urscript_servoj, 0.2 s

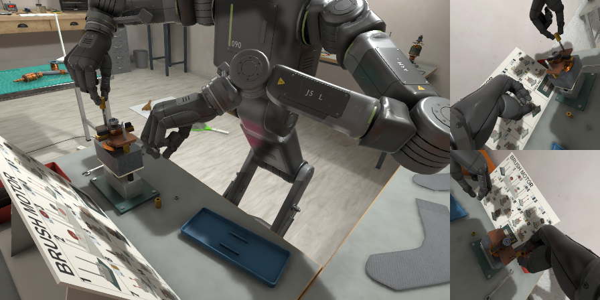R joints 78 47 -71 119 63 -74 41, 448 -118 1061, -1 -1 -100, 87 49 -1, 3, tips 15 33 124, 16 57 126, 7 45 65, -10 42 58, -21 41 52. L joints 53 53 -61 128 39 -56 40, 438 103 1017, 25 -17 -95, -78 55 -30, 4, tips 15 -37 125, 24 -57 125, 6 -56 125, -10 -40 66, -21 -39 60. Torso joints 358. Base. Camera 694 490 1303, -64 -56 -52, -69 72 6
servoj([1.3554, 0.8273, -1.2411, 2.0725, 1.1052, -1.2986, 0.7132]) # right
rq_move(247) # right
set_thumb([0.015, 0.033, 0.124]) # right
set_index([0.016, 0.057, 0.126]) # right
set_middle([0.007, 0.045, 0.065]) # right
set_ring([-0.010, 0.042, 0.058]) # right
set_little([-0.021, 0.041, 0.052]) # right
servoj([0.9277, 0.9268, -1.0690, 2.2417, 0.6807, -0.9788, 0.6927]) # left
rq_move(244) # left
set_thumb([0.015, -0.037, 0.125]) # left
set_index([0.024, -0.057, 0.125]) # left
set_middle([0.006, -0.056, 0.125]) # left
set_ring([-0.010, -0.040, 0.066]) # left
set_little([-0.021, -0.039, 0.060]) # left
set_torso([0.358])
set_base([0.000, 0.000, 0.0000])

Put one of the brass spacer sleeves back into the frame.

servoj([1.3480, 0.8257, -1.2448, 2.0677, 1.0986, -1.2931, 0.7107]) # right
rq_move(255) # right
set_thumb([0.016, 0.040, 0.123]) # right
set_index([0.017, 0.050, 0.123]) # right
set_middle([0.007, 0.044, 0.065]) # right
set_ring([-0.011, 0.042, 0.057]) # right
set_thumb([0.015, -0.038, 0.124]) # left
set_index([0.024, -0.056, 0.125]) # left
set_middle([0.007, -0.056, 0.125]) # left
